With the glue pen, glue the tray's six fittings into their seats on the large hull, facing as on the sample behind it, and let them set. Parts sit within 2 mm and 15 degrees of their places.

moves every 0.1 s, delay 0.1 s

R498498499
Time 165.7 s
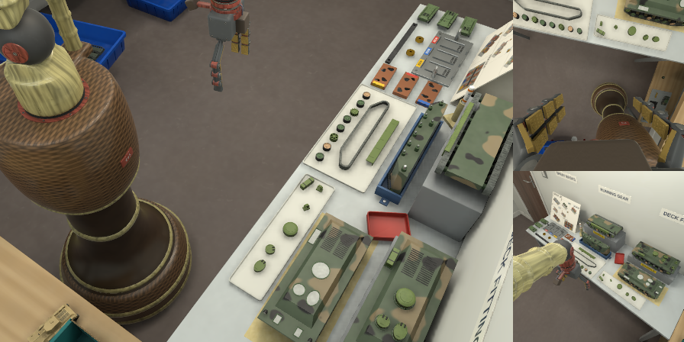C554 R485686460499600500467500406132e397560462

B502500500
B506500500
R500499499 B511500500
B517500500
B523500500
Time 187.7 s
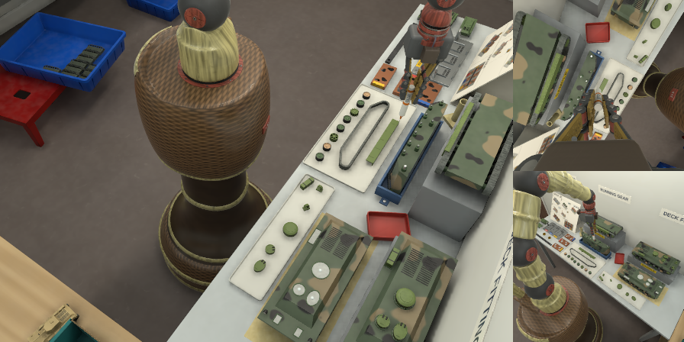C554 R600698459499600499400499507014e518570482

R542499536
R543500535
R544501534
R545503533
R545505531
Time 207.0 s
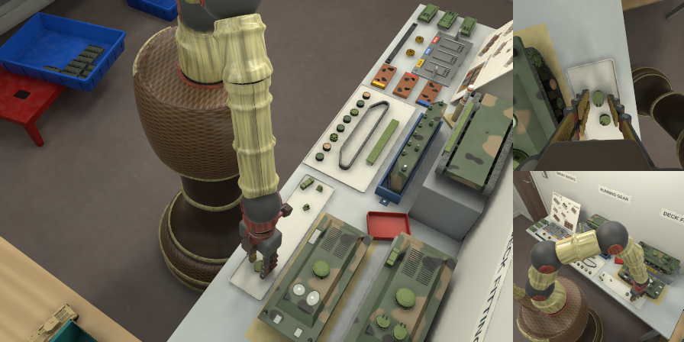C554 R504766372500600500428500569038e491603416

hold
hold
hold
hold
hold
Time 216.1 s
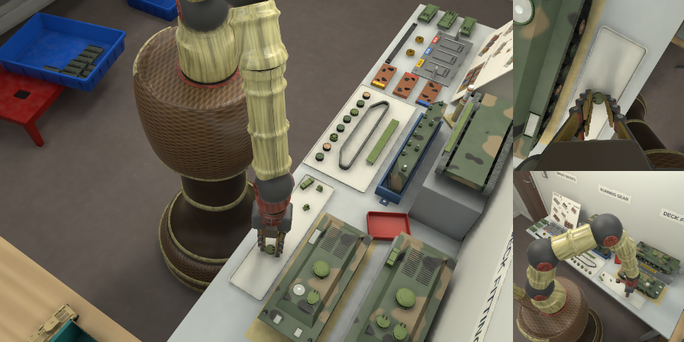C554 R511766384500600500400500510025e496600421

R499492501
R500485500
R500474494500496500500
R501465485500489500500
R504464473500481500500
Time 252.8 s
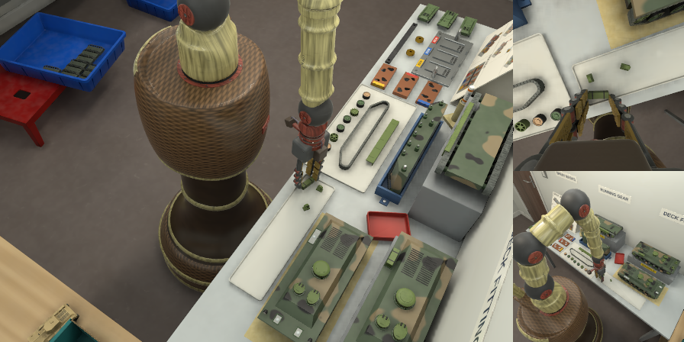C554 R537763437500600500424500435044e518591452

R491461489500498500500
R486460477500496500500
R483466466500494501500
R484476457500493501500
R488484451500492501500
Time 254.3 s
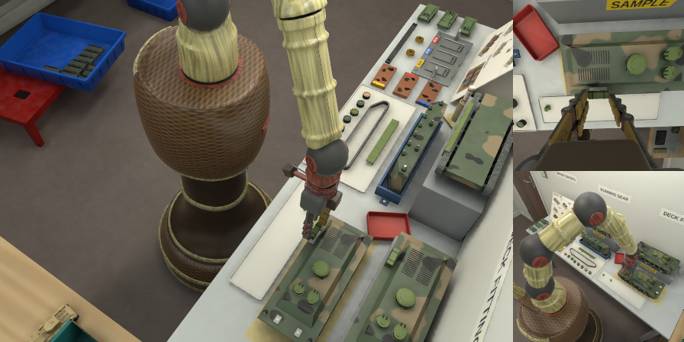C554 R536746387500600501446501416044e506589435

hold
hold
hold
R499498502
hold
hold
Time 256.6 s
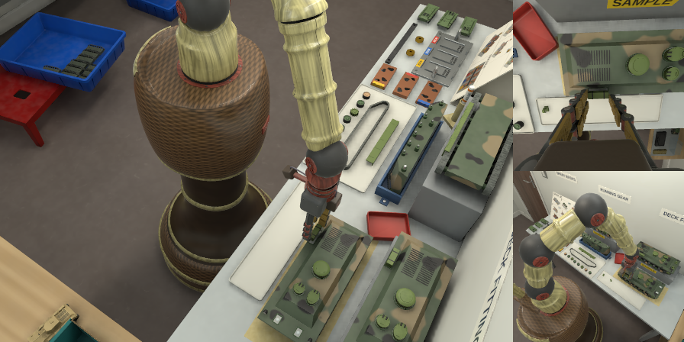C554 R536746387500600500446500416044e506589435

hold
hold
hold
hold
hold
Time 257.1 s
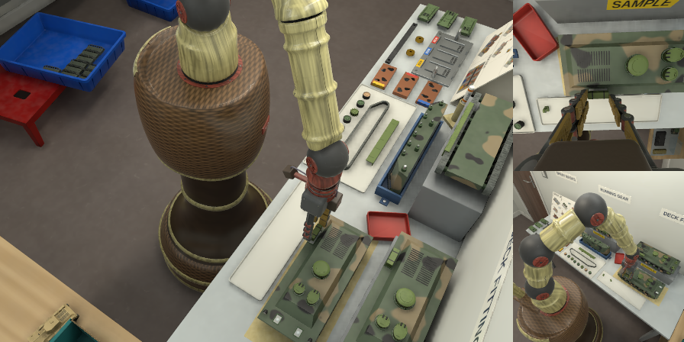C554 R537746387500600501446501416044e506589435

hold
hold
R500503501
R500507501
R499507501
R499505501
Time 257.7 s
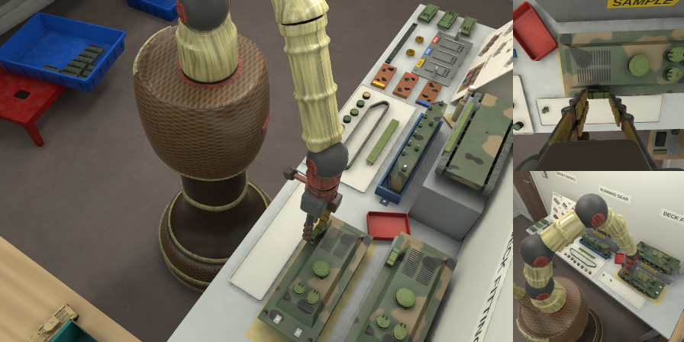C554 R537749387500600501446501416044e507591433

R499503502
R499502502
hold
hold
hold
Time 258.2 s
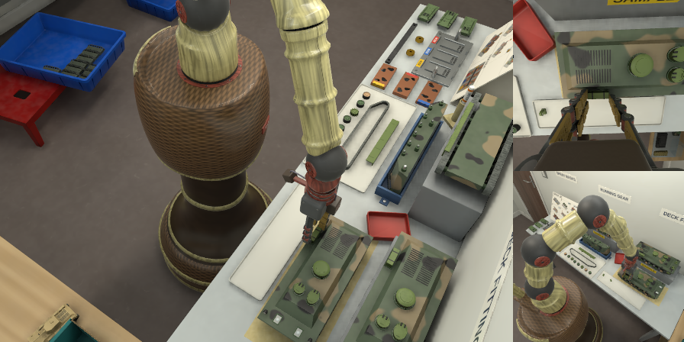C554 R537750387500600500446500416044e507592433

R500499501500500500506
hold
hold
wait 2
R499498502
R499496502
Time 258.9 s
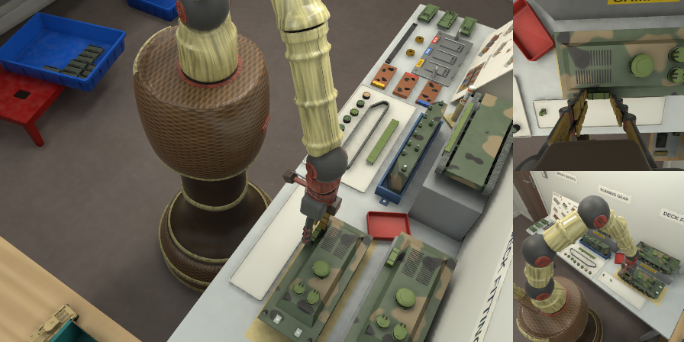C554 R537751387500600501446501416050e507592433

R499491502
R499485505
R498482519
R499482535
R501490547
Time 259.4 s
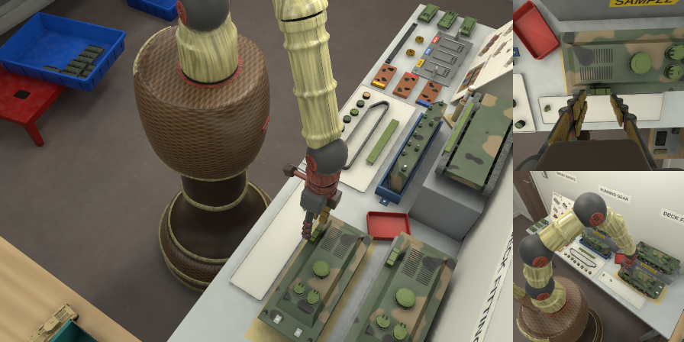C554 R536745392500600500446500416050e505585440

R504499552
R509508551
R513513549
R515519546
R516522541
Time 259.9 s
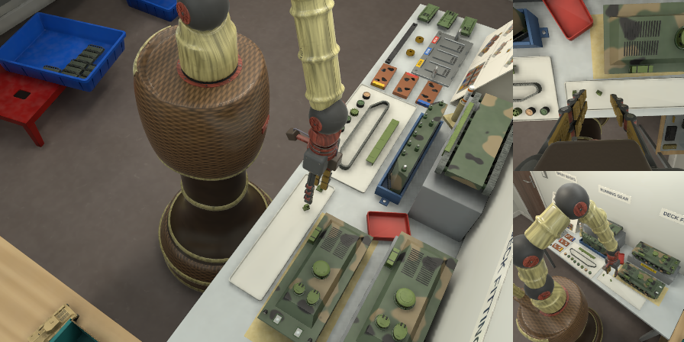C554 R542749421499600500446499416050e512584451

R513522532501499499500
R509520521
R505514510
R502509503
R500505500
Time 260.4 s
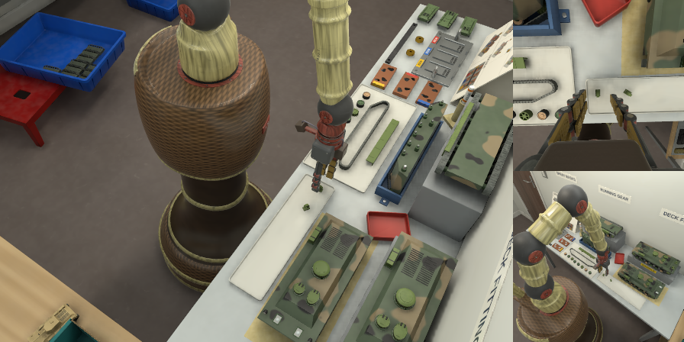C554 R547759431500600500447500415050e520591452

R499503500
hold
hold
hold
hold
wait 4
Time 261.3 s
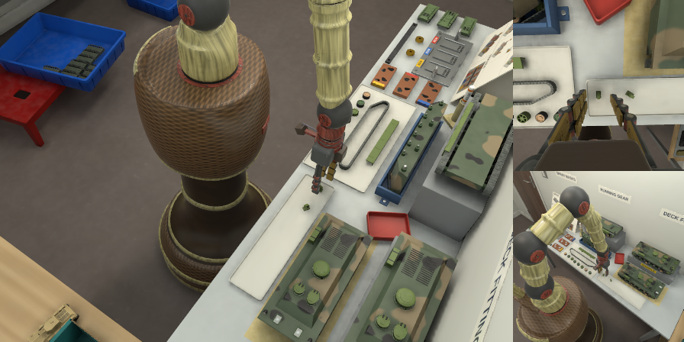C554 R547760431500600501447501415050e521592451

R499505501500500500471
R499511501500501500500
R499512501
R500507500
R499503500
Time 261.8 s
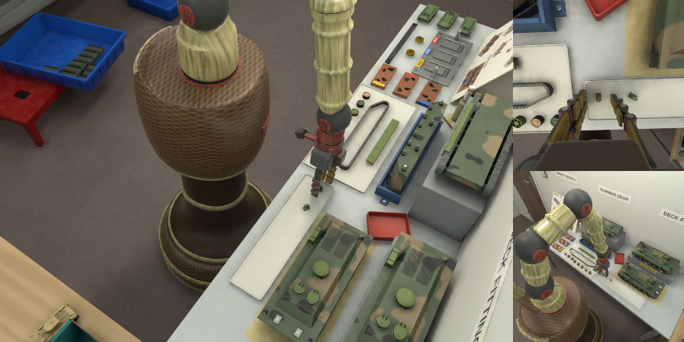C554 R547765431500600501446501416049e523596449

hold
R499498501
hold
hold
hold
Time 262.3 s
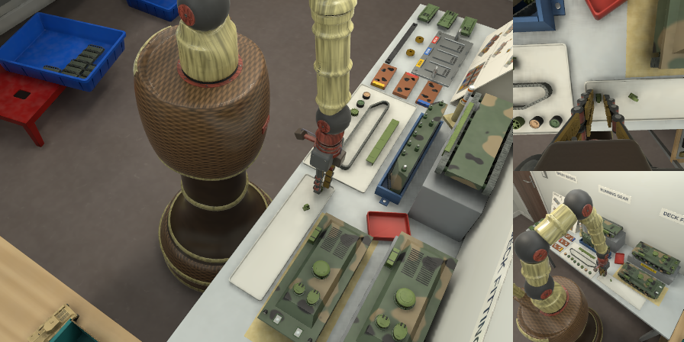C554 R547765431500600501446501416021e524596449

R499499500500500500486
hold
hold
R499498501
hold
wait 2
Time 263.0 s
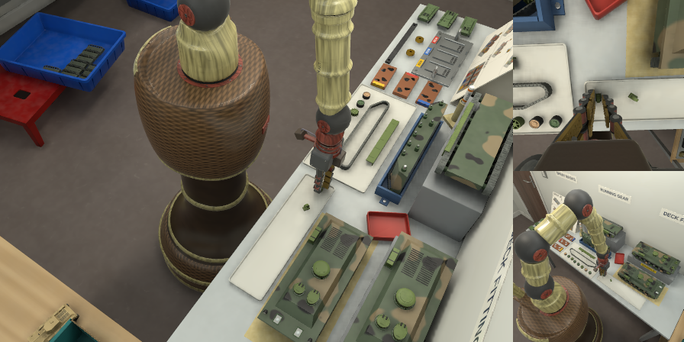C554 R546765431500600501446501416007e523596449

hold
R500498500
R499492500
R498484498
R493476488499498500500
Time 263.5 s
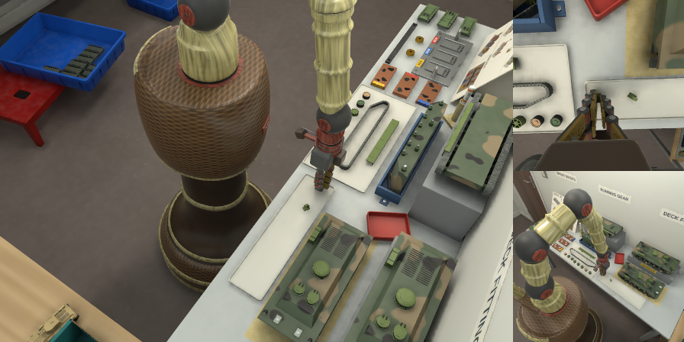C554 R546762431500600501446501416006e522593450

R486471476500494500500
R481473464500489500500
R479479457500485500500
R479484454500480501500
R479486453499477501500
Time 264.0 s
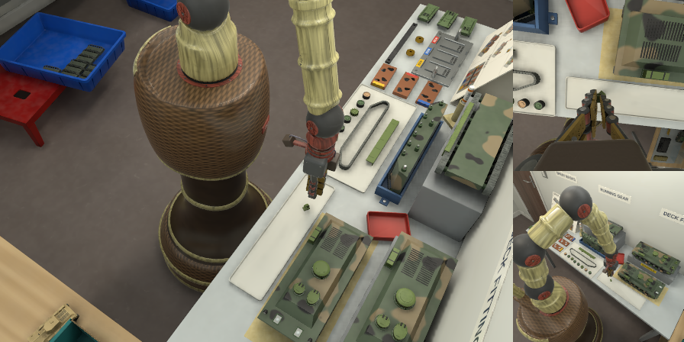C554 R537750412501600501467501406006e509586445

R480488453499475501500
R480490453499475501500
R481491452499475501500
R481492451499475501500
R482492451499475501500
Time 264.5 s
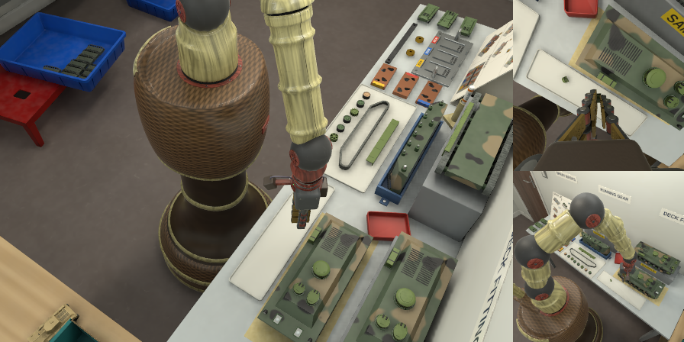C554 R527745385501600501513501401006e500587434

R483493451499475501500
R484494450499475501500
R485495451499476501500
R486496451499476500500
R486497451499475500500
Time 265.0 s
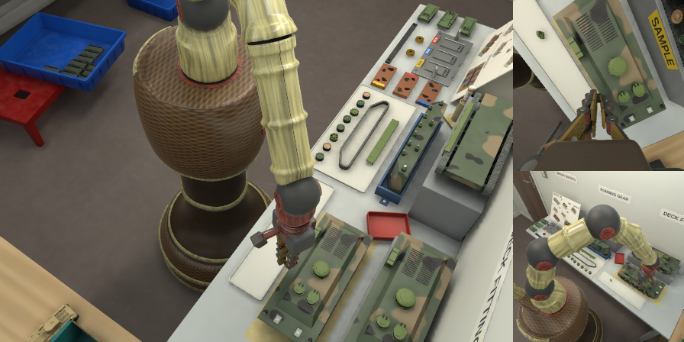C554 R519743357500600501556501417006e495594421

R487499451499476500500
R489501453499478500500
R492504463499482501500
R494506474499487501500
R497506487499493500500
